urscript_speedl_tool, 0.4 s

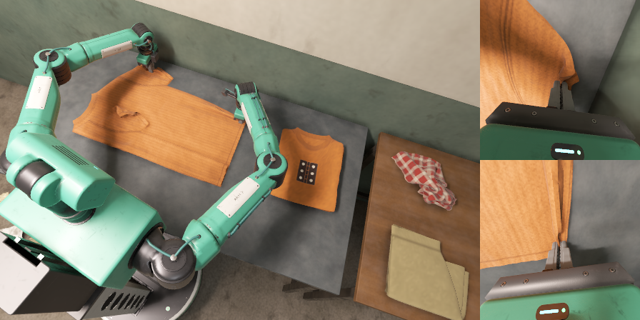R 102 1160 741, 0 100 1, 32 -1 95, 4. L -325 1156 1000, 0 100 1, 33 -1 95, 3. Base. Camera 1175, 7 90 42, 100 -8 0

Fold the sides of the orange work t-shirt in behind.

speedl(in_tool([0.001, -0.016, -0.026, -0.08, 0.00, 0.00]), a=5) # right
rq_move(253) # right
speedl(in_tool([0.000, -0.039, -0.065, -0.08, -0.01, 0.00]), a=5) # left
rq_move(255) # left
set_base([0.000, 0.000, 0.000])
